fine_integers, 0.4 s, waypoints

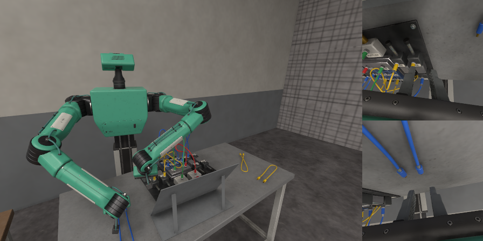R 479 -58 68, -77 -8 -63, 11 -99 0, 28. L 449 105 157, -53 15 -83, -17 -98 -6, 28. Base. Camera 1225 16 706, -91 31 -29, 32 95 1
47872,-5797,6774,27890,1510,-13313,2767,44880,10513,15681,-28967,2264,8630,2765,0,0,0

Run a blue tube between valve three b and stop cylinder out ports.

46966,-5922,1688,27807,1686,-13336,2767,44884,10517,15668,-28986,2284,8616,2765,19,18,-1
